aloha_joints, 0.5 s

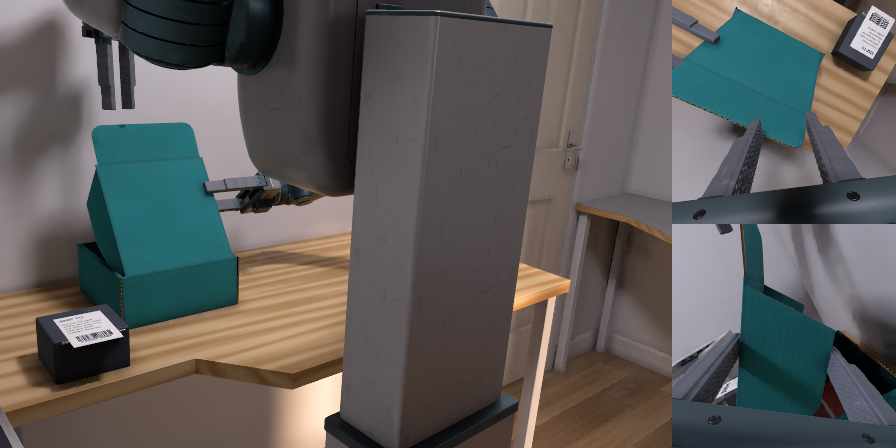R joints 50 42 -81 73 -5 56 -83, 626 -108 202, 8 100 0, 78 -6 -62, 96. L joints 109 17 -106 82 -67 86 -88, 646 59 405, -8 1 -100, -52 85 5, 50. Torso joints 886. Base. Camera -570 583 547, 71 -65 -27, -66 -75 6
[1.894, 0.300, -1.846, 1.424, -1.174, 1.494, -1.537, 0.39, 0.881, 0.738, -1.410, 1.271, -0.087, 0.982, -1.448, 0.75, 0.886, 0.000, 0.000, 0.000]

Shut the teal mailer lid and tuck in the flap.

[1.927, 0.263, -1.884, 1.473, -1.146, 1.433, -1.060, 0.46, 0.882, 0.742, -1.412, 1.277, -0.087, 0.971, -1.444, 0.72, 0.886, 0.000, 0.000, 0.000]
